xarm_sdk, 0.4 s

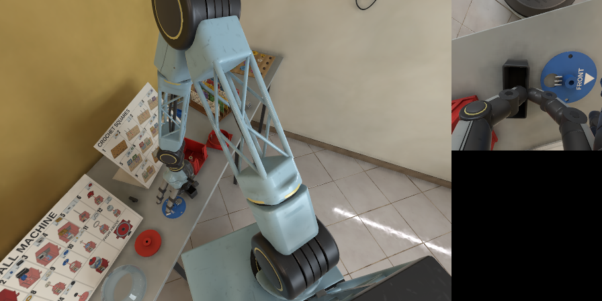R 497 174 51, -1 0 -100, -44 90 0, 0, tips 0 -11 175, 30 111 168, 0 9 177, -30 111 168. Base. Camera 9 175 919, 56 -23 -80, -38 -93 0
arm.set_servo_cartesian([497.4, 173.9, 50.7, 179.7, -0.2, -153.7])
arm.set_gripper_position(0)
arm.move_thumb(0.0, -11.1, 175.5)
arm.move_index(30.3, 111.4, 167.5)
arm.move_middle(0.0, 9.5, 177.4)
arm.move_ring(-30.3, 110.9, 167.5)
base.move(0.0, 0.0, 0.0)

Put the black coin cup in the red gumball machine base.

arm.set_servo_cartesian([497.6, 174.1, 70.3, 179.7, -0.2, -154.1])
arm.move_thumb(0.0, 0.2, 170.7)
arm.move_index(30.3, 98.4, 175.4)
arm.move_middle(0.0, -7.5, 169.6)
arm.move_ring(-30.3, 98.1, 175.3)
